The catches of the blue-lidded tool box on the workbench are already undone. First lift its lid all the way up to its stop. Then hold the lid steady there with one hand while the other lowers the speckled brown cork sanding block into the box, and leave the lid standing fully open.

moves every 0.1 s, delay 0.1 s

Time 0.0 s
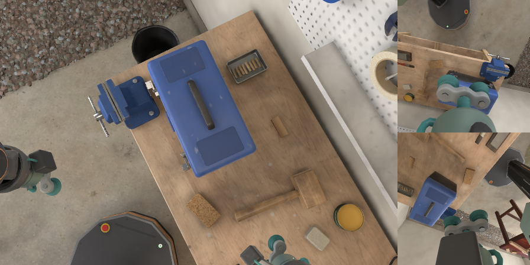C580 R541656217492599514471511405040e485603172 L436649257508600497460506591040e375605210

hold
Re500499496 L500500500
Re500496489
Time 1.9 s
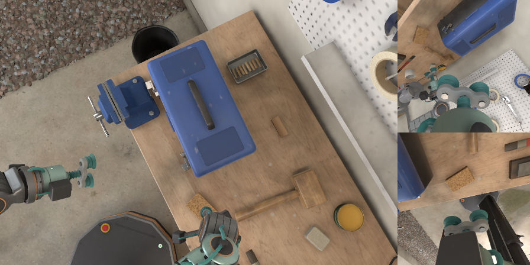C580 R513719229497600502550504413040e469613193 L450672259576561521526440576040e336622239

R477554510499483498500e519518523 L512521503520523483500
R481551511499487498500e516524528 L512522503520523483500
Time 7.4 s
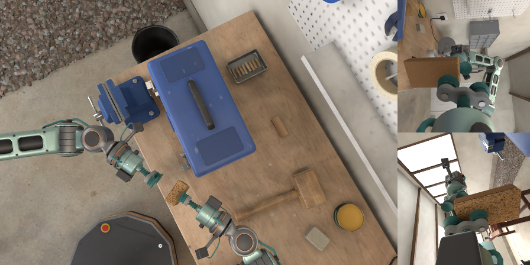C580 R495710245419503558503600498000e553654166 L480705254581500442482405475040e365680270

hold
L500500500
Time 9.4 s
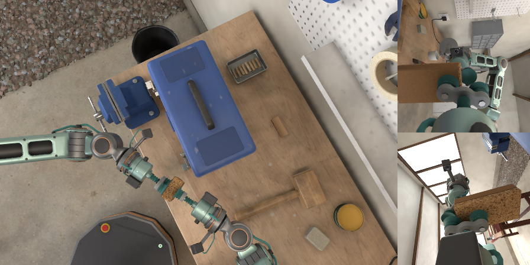C580 R493710247419501558501600499000e553656169 L486707250582502442483405473000e371680269

hold
hold
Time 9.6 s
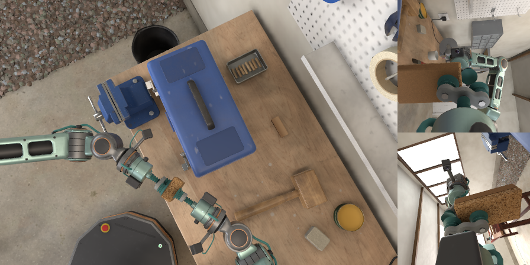C580 R493710247419501558501600499040e553656169 L486708250582502443483405472000e371680269

hold
L500499498
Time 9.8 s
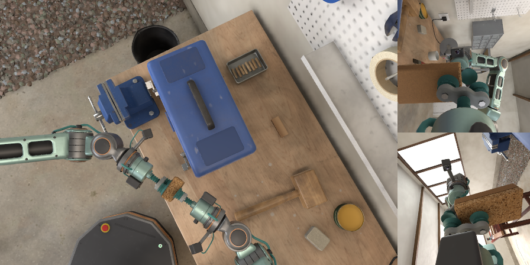C580 R493710247419500558500600500040e553657169 L486708250582502443483405472000e371680269

R502500498 L499499500
R506500496 L497499502
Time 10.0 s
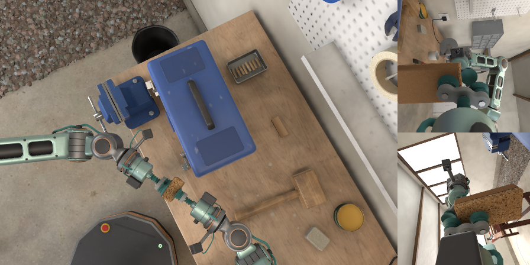C580 R493710247419500558500600500040e553657169 L486708249582502443483405472000e371680269

R509500493 L492500505
R510500492 L487500510498500498500
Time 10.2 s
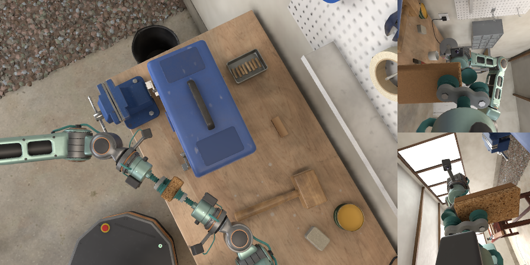C580 R494710246419500558500600500040e554657168 L486707250582502443483405472000e370680269

R508502495500501499500 L483499520498495498500
R503505501500502497500 L481498529498489498500
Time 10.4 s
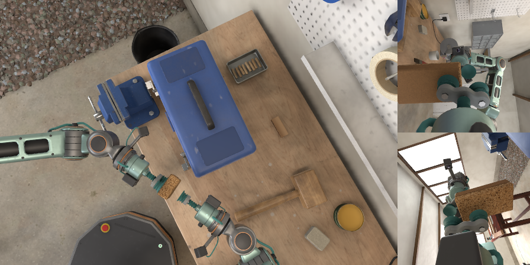C580 R496710244419500558500600500040e554657166 L483708252582502443484405472000e368679269

R495514511499505492500 L487498537497481499500
R489524521498508487500 L494497542497474499500
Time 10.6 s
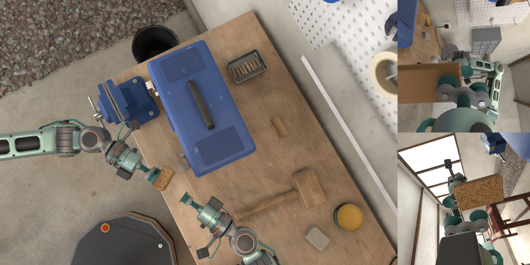C580 R497711244420502559502600500040e554656165 L479707258587502451486405471000e362678270

R484531529497511483500 L495498545497470500500e477501500
R480534534497513481500 L491498547497468500500e479502500
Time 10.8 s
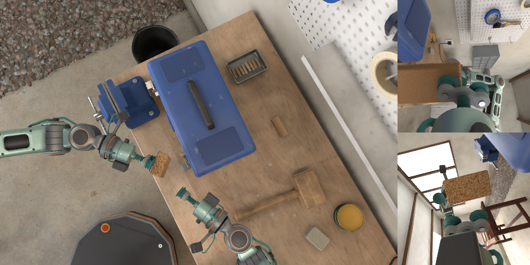C580 R494716249424510564511599498040e552655171 L478707267595503468493405470000e357677270

R480534535497514480500 L484498548497467500500
R482533535496514479500 L477498548498467500500
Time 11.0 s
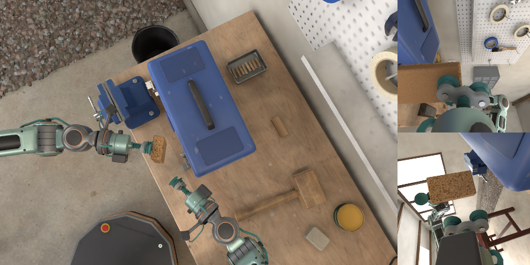C580 R490724256432521570524597494040e547653180 L476706278600505492502404471000e352676270

R484530533496514479500 L470499546498467500500
R486528531497514479500 L465499545498467500500
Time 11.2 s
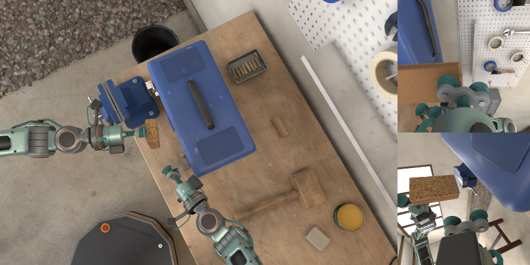C580 R486731264443533576538592488040e540652190 L471706288598507517511404475000e348674269

R489526530497515479500 L459500543499467500500
R490524528497515479500 L453500539499467500500
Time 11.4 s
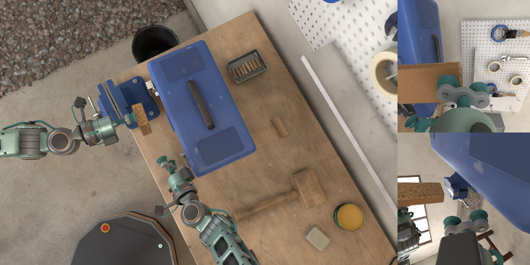C580 R483737271457542580550585482040e532650199 L463706298591509541519404480000e343672268

R491520526497514479500 L447500534499467500500e479501496
R492517524497514479500 L442499530500466500500e479503496
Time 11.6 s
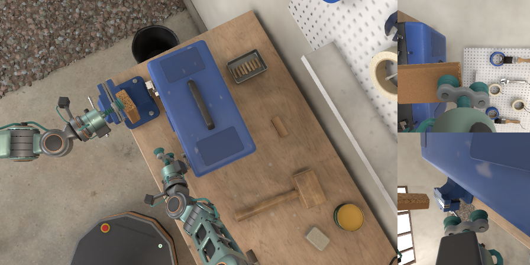C580 R481743277473550582560576474040e520648208 L453706307578511562525404487000e339671267

R492514522497514480500 L438499525500466501500e479507496
R493511520497514480500 L438499520500468501500
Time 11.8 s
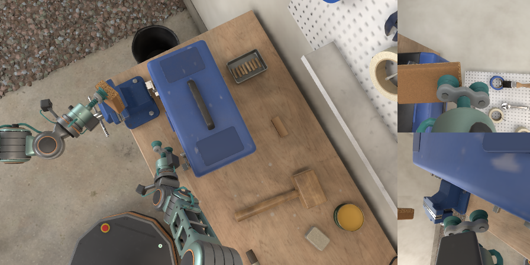C580 R479747283489555583568566466040e508647215 L440706314560514579529404495000e334671266

R495506515498512484500 L449499512500475501500
R496503510499509488500 L463499505501481500500
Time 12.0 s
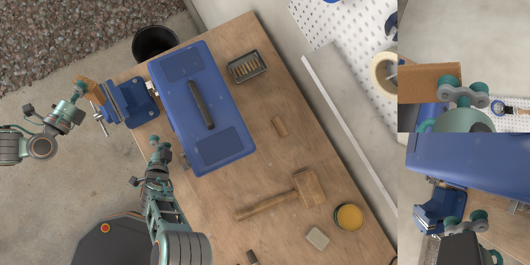C580 R477750287504557582573554458040e495648220 L426706318539516591531405503000e329674265

R498502508499508490500 L471498502502484500500
R499502507498507491500 L474497500502486501500
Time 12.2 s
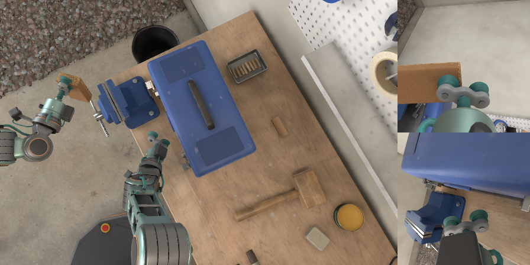C580 R476751289515557581575547453040e488650223 L417706320526517595531405509000e326682265

R497502507498507492500 L474497499502486501500
R497502507499507492500e480513507 L473497497502487500500
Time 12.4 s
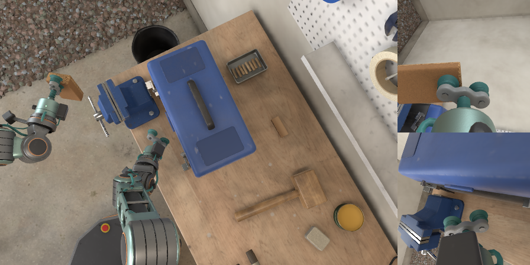C580 R476752291522557579575542449040e483652224 L411706321515518597531406513000e326694265

R497502506499506491500e486516507 L473498495502487500500
R498503506499506491500e488518507 L474497493503487501500e501536488
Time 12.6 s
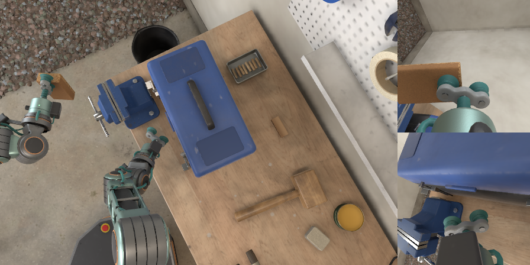C580 R475752292530556577575537445040e478654226 L405706321505519598530406517000e328710263

R499503506499507491500e488519507 L475496493503487502500e493517491
R500506508498508488500e485529509 L476496493503488501500e489506494
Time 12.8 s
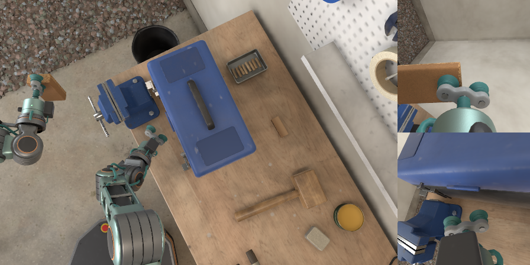C580 R475753294537554575575531441040e476658227 L398706320495520598529406520000e330722259

R501511512497511483500e480544511 L476498493503490501500e487500496
R501514514497513481500e470551509 L483498496503494501500e488495498
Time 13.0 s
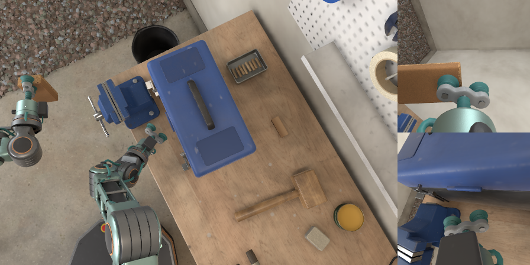C580 R475754296545552572574524437040e473664229 L393705319485520597527407523000e329726257

R501514513497513482500e465552504 Le492492501
R500510509498510486500e474546502 L499499499
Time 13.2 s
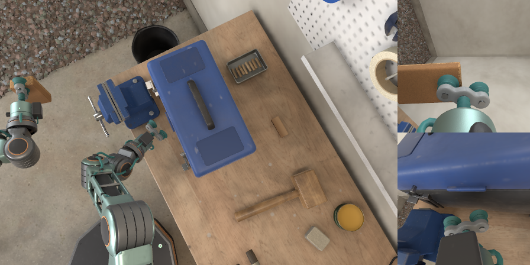C580 R475757299559547566570512429040e467675231 L389705318480520596527407525000e327727256

R500505505499506490500e489535500
R501502502500503495500e498522499 L501498498504501501500
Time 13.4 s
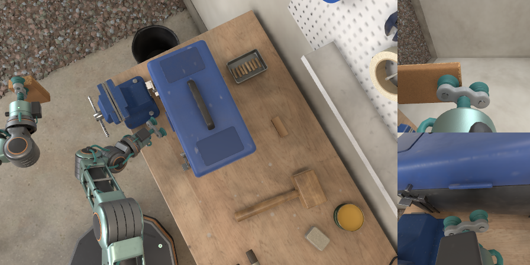C580 R475759301569541560565503424040e461685231 L388705318479520596526407525000e327726256

R501502500500501498500
L500498499504501501500
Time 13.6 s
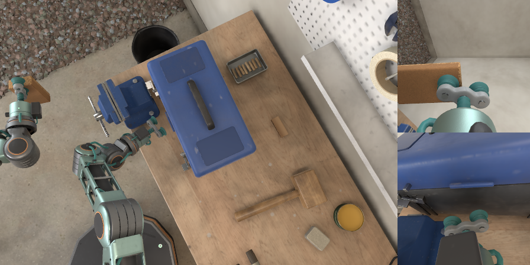C580 R475760302572538558563500422040e461690231 L389705318479519596527407524000e327726256

L500499499
hold
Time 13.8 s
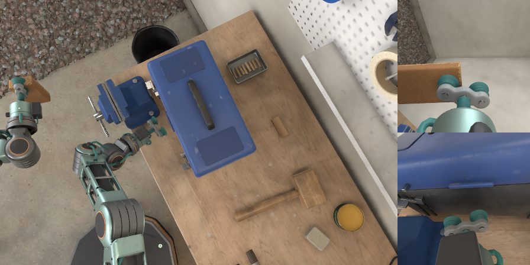C580 R475760302572538558563500422040e461690231 L389705318479518596527407524000e327725257

hold
hold
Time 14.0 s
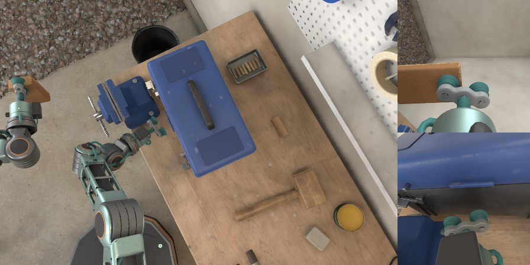C580 R475760302572538558563500422040e461690231 L388705318479518596527407523000e326725257

L501498499504501500500
L501497498
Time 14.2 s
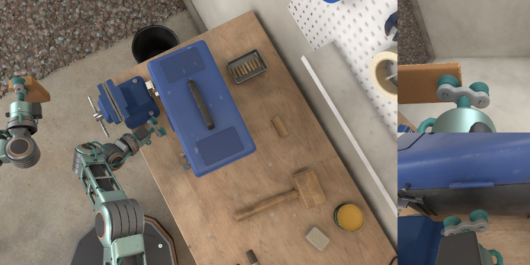C580 R475760302572538558563500422040e461690231 L389705318479518596527407523000e327725257

hold
L501498499
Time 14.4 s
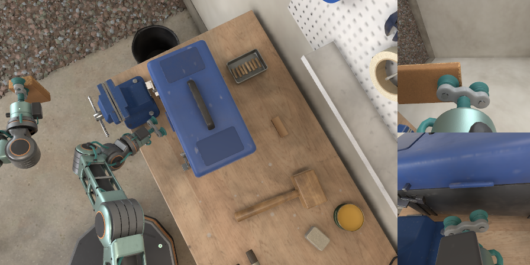C580 R475760302572537558563500422040e461690231 L389705318479517596527406523000e326724257

hold
hold
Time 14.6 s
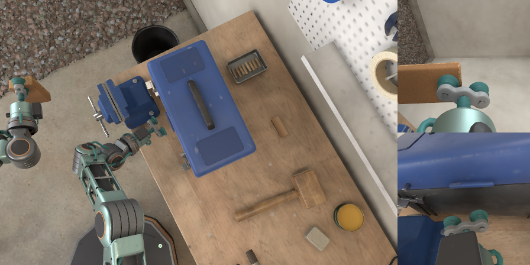C580 R475760302572537558563500422040e461690231 L389705318479517596527406523000e326724257

R510497503 L500498499
R520494506
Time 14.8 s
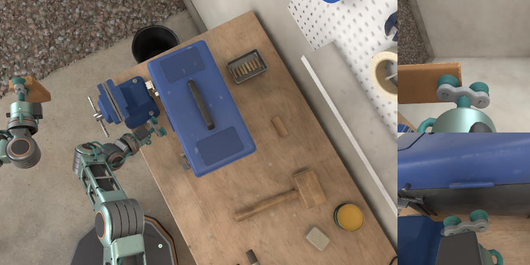C580 R476760302572538558563500422040e461690231 L389705318479517596527406523000e326724257

R517491506
R508486503
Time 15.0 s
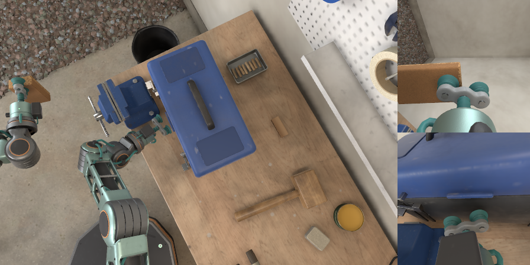C580 R480758303572537558563500422040e464689232 L389705318479517596527406523000e326724257

R503476501
R502466502
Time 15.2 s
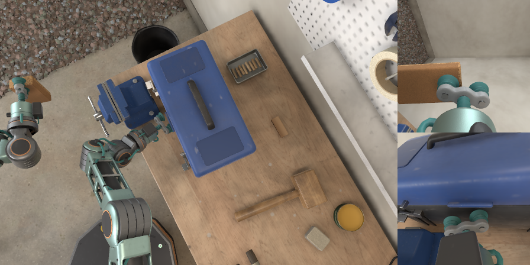C580 R482755304572538558563500422040e465686232 L389705318479517596527406523000e326724257

R505458503501500498500
R510452505503500497500
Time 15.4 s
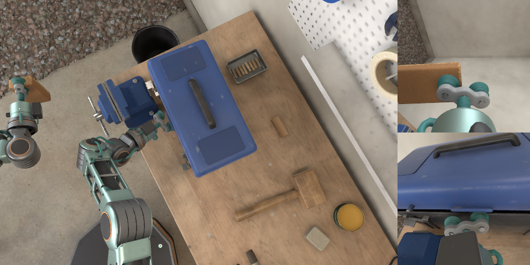C580 R482747304572537559563500422040e467680232 L389705318479517596527406523000e326724257

R515451507504500495500
R518454508505500493500
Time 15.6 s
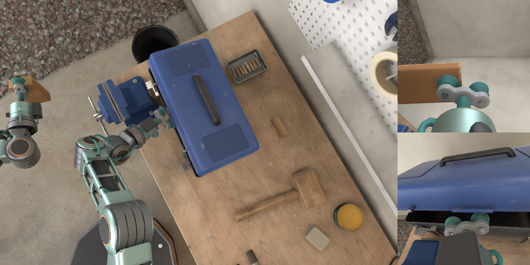C580 R484736305573534560563501423040e468673231 L389705318479517596527406523000e326724257

R524458508507502490500
R529462507509505488500e493492497
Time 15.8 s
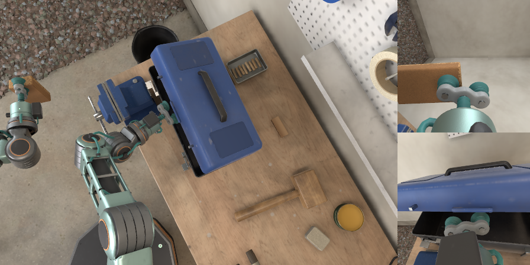C580 R489727307575527561563500422040e469667230 L389705318479517596527406523000e326724257

R534467504511508485500e488505500
R538470501511510484500e486513502
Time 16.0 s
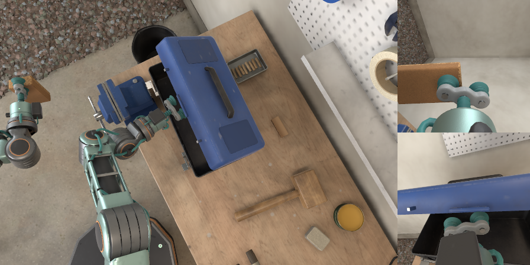C580 R496719309580515558559500419040e468665229 L389705318479517596527406523000e327724257

R537476498509510486500e489514502
R535481496507508489500e496513503
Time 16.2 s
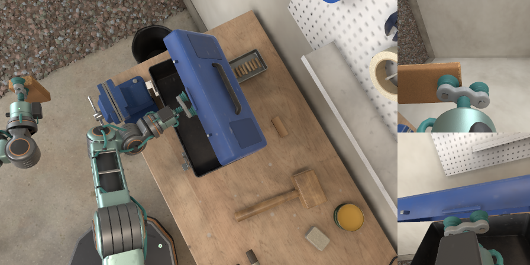C580 R504712309585501553553500415040e466668230 L389705318479517596527406523000e327725257

R536492495505506492500e506513503
R539500495503505494500e513515504
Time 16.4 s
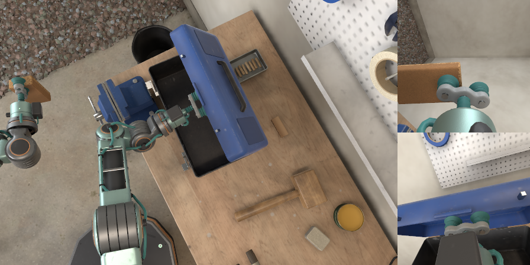C580 R512709308588492548548500412040e465670230 L389705318479517596527406523000e327724257

R543499498503505493500
R543492501504505491500
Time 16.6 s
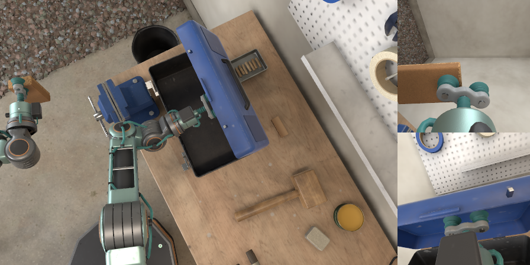C580 R521709307589487544544500410040e467674231 L389705318479517596527406523000e327725257

R530492503505503490500
R517494504504501491460
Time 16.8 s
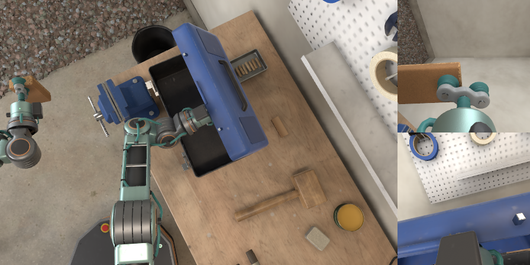C580 R530707307589479540541500409040e471678232 L389705318479517596527406523000e327725257

R508497503503500492500
R503499502503500493500
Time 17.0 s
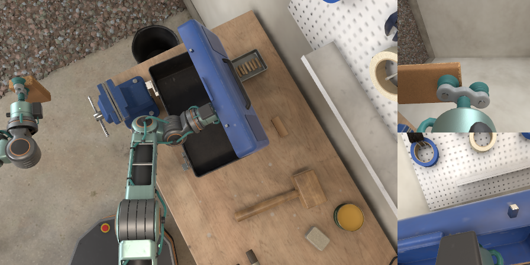C580 R532706308588472539541500409040e473683232 L389705318479517596527406523000e327725257

hold
hold
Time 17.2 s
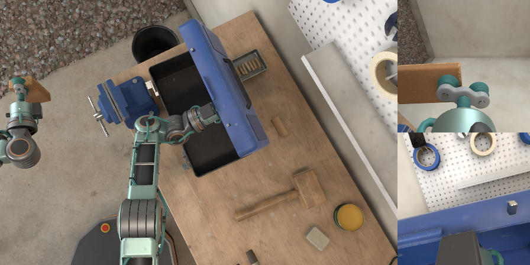C580 R533706309586467538541500409000e473688232 L389705318479517596527406523000e327725257

hold
hold
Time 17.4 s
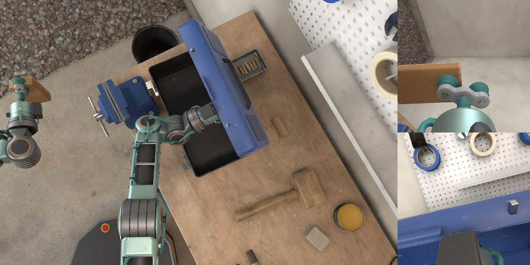C580 R533706309586467538541500409000e473689232 L389705318479517596527406523000e327725257

R500498500
hold
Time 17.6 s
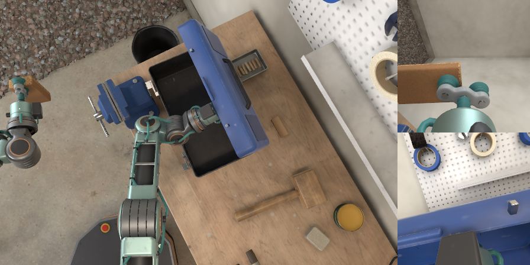C580 R533706309586467538541500409000e473689232 L389705318479517596527406523000e327725257

hold
hold
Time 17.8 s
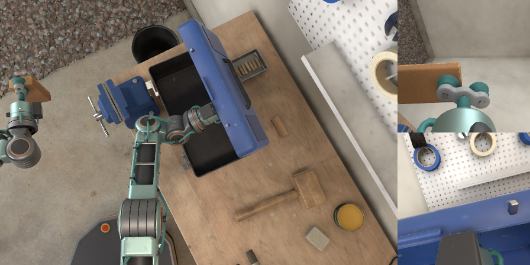C580 R533706309586467538541500409000e473689232 L389705318479517596527406523000e327725257

R505498502499500503500
R510498505497499506500
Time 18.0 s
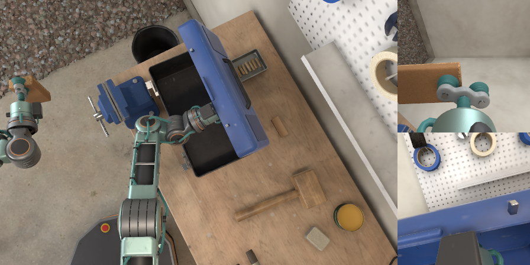C580 R533706309586467538541500409000e473689232 L389705318479517596527406523000e327725257

R514498507496499509500
R517499508496500510500
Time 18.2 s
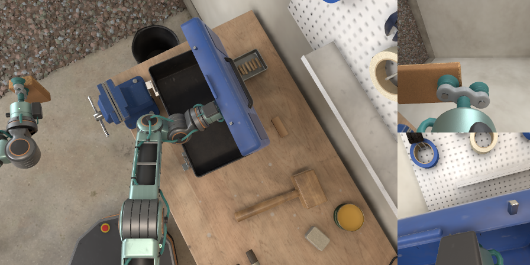C580 R536705310588473539541500409000e474686232 L389705318479517596527406523000e327725257

R522501510495500513500
R527504512494500515500
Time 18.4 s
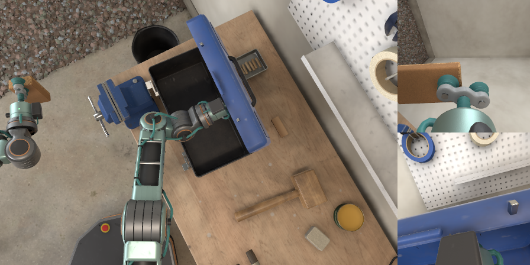C580 R540705312590482540541500409000e477682232 L389705318479517596527406522000e327725257

R529507513494500515500
R528509512495500514500
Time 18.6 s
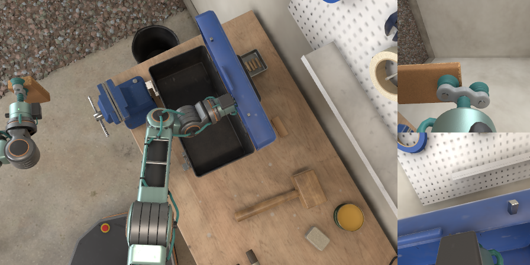C580 R545706314591496541541500409000e480678231 L389705318479517596526406522000e327725257

R526511511495500513500
R524513510496500511500
